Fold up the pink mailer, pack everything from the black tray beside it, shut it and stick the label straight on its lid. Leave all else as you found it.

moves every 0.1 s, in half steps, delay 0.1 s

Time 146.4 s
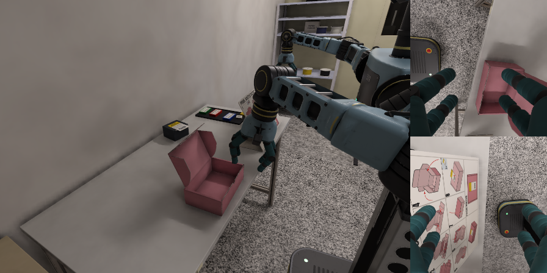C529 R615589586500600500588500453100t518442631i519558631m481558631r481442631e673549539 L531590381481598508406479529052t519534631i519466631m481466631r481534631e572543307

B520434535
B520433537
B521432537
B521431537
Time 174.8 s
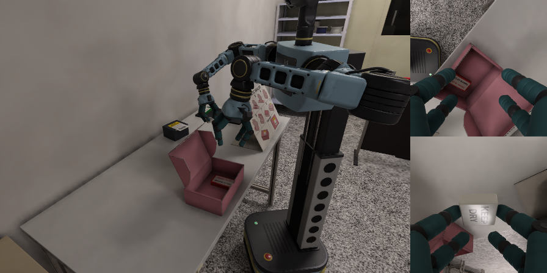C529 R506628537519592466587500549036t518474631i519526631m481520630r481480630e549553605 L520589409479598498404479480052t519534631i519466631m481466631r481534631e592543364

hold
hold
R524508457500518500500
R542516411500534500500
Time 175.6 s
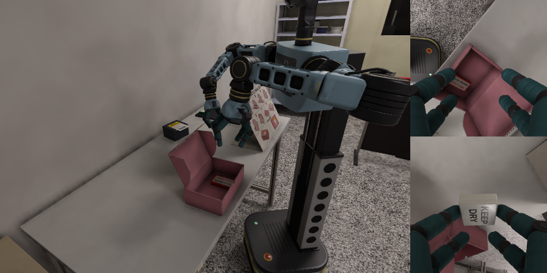C529 R513632520511592463596500528036t518474631i519526631m481520630r481480630e545555602 L520590409480598498404480480052t519534631i519466631m481466631r481534631e592543364

R593520367498558502500t500508498i500487497m500496499r500504499
R595520367498560502500t500509498i500486497m500495499r500505499
R578520367496560499500i500486496m500496499r500504499
R552518368496558501500
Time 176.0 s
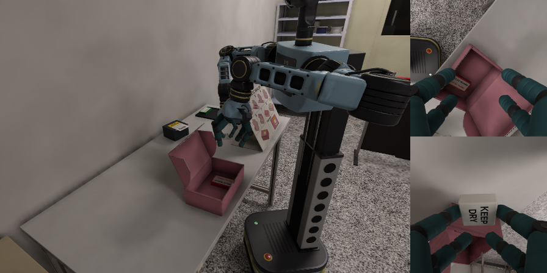C529 R527636498498593463600500495035t518475631i519526631m481515629r481485629e534558590 L520590409480598498404479480052t519534631i519466631m481466631r481534631e592543364

R514518363496552501500e451566358
R485516357496546501500e462554352
R459510357498534502500e471532355
R440504363498524502500
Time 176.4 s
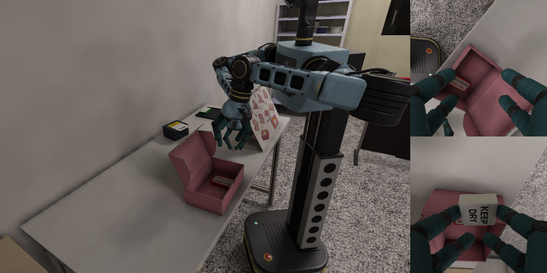C529 R532639479487592464595500468035t518474631i519526631m481513628r481487628e525569568 L520590409480598498404479480052t519534631i519466631m481466631r481534631e592543364

R420498372
R410496387
R432496424
R463496463
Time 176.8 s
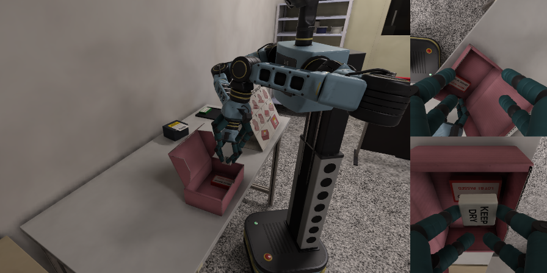C529 R519640453483592466589500455035t518474631i519526631m481513628r481487628e523572547 L520590408480598498404479480052t519534631i519466631m481466631r481534631e592543364

hold
Rt500507498i500488496m500502500r500498500
Rt500505499i500492498m500506501r500494501
Rt500504500i500493499m500507502r500493502
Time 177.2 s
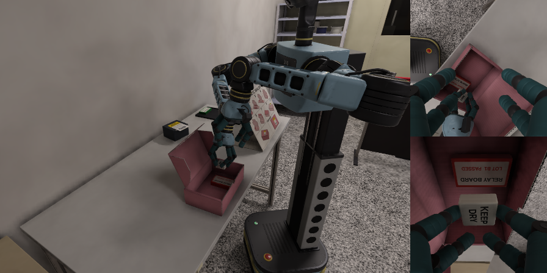C529 R514640448482592465589500455035t518474631i519526631m481513628r481487628e524572542 L520590409479598498404479480052t519534631i519466631m481466631r481534631e592543364

R500528500
R500578502t500504499
R502608502e521548481
R503606504t500505499i500491498m500499500r500501500e521546481
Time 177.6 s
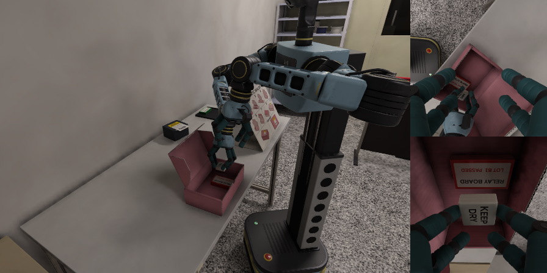C529 R514644448482592465589500455036t518474632i519526631m481519630r481481630e524574541 L520590408479598498404479480052t519534631i519466631m481466631r481534631e592543364

R503574504t500503500i500496499m500499500r500501500
R503540504t500500501i500501500m500499500r500501500
Rt500498500i500502500m500503500r500497500
Rt500496500i500504500m500505500r500495500
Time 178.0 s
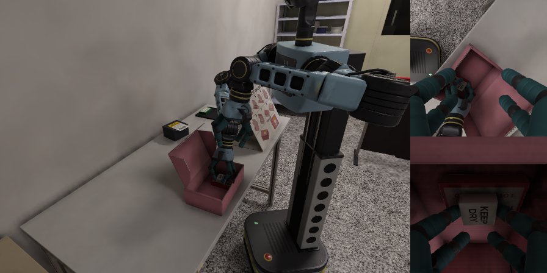C529 R514659448482592465589500455037t518473632i519527631m481519630r481481630e527581539 L520590408479598498404479480052t519534631i519466631m481466631r481534631e592543364

R502500502t500490499i500510500m500514501r500486501
Rt500490500i500510500m500515501r500485501
Rt500494500i500507500
Rt500498500m500507501r500493501
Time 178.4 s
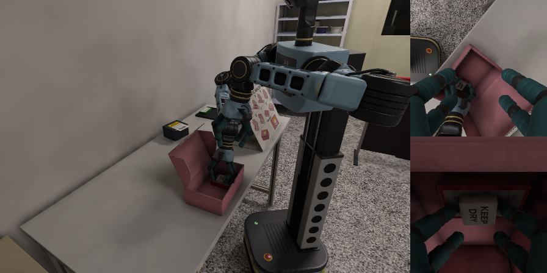C529 R514659448482592465589501455053t518465631i519534631m481529631r481471631e527581539 L520590408479598498404479480052t519534631i519466631m481466631r481534631e592543364

Rm500504500r500496500
hold
hold
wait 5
R502442502
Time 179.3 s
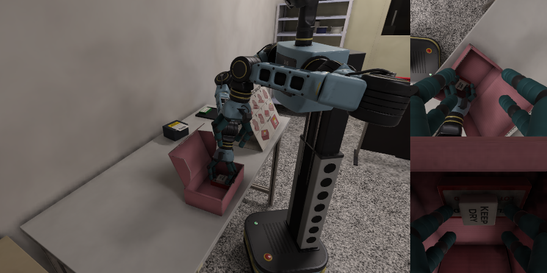C529 R514659448482592465589501455058t518463631i519537631m481537631r481463631e527581539 L520590408479598498404479480052t519534631i519466631m481466631r481534631e592543364

R503392504
R515378512500502498500
R535404527503502496500t500499500m500501500r500499500
R573446560504502497500e487470549
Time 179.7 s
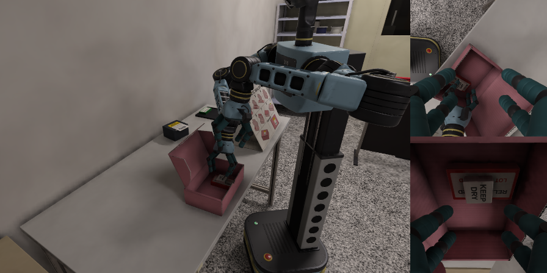C529 R514649448482592465589501455058t518463631i519537631m481537631r481463631e525575542 L520590408480598498404480480052t519534631i519466631m481466631r481534631e592543364

R604474597506500497500t500498500i500502500m500502500r500498500e495484570
R605490631511502493500e500484593
R585492651515504490500t500497499i500503499m500503500r500497500e506484606
R550488652518506488500e511474611
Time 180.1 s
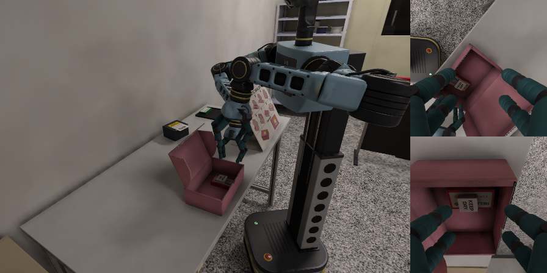C529 R526640459483593467589500454060t518462631i519538631m481538631r481462631e523572553 L520590408480598498404480480052t519534631i519466631m481466631r481534631e592543364

R519486644520506489500t500497500i500503500m500503500r500497500e516466605
R474482630522506489500
R435480620522504487500t500497500i500503500m500503500r500497500
R401478618522506487500
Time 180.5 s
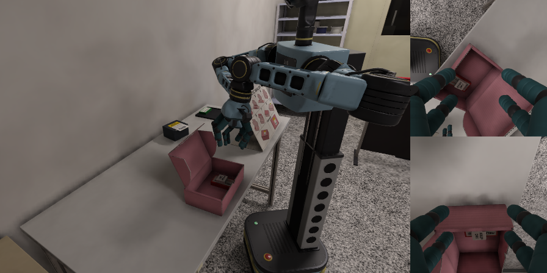C529 R533637486487597478587500451067t518458631i519541631m481541631r481459631e526567571 L520590409479598498404479480052t519534631i519466631m481466631r481534631e592543364

R387476620520506487500t500498500i500503500m500503500r500497500
R390476626517506490500
R404476630515504492500t500499500i500502500m500502500r500498500e538462564
R419478636515504494500t500499500r500498500
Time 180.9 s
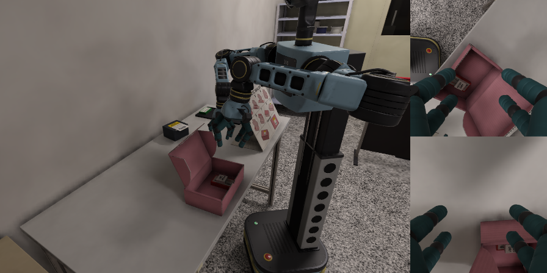C529 R516634506494599489586499448072t518456631i519544631m481544631r481457631e531560585 L520590408479598498404480480052t519534631i519466631m481466631r481534631e592543364

R430480642513504494500t500498500i500502500m500502500r500498500
R441480650513504494500
R452482647511504493500t500499500
R467488607
